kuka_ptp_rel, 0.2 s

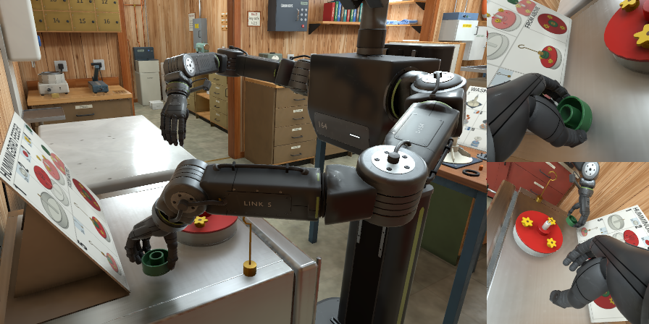R joints 107 72 -104 113 110 -56 -24, 468 -236 171, 0 0 -100, 49 87 0, 41, tips 13 12 104, 18 66 106, 3 66 106, -10 67 103, -23 68 92. L joints 72 28 -76 68 90 -54 -27, 630 81 42, 0 0 -100, -50 86 -1, 49, tips 13 -10 104, 18 -71 105, 3 -72 105, -10 -67 102, -23 -68 91. Torso joints 705. Base. Camera 757 639 443, -45 -82 -35, -88 48 1

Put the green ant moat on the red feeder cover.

L: PTP_REL {A1 1.70, A2 1.39, A3 -0.77, A4 8.54, A5 -3.41, A6 -0.89, A7 9.05}
L: GRIP(34.6)
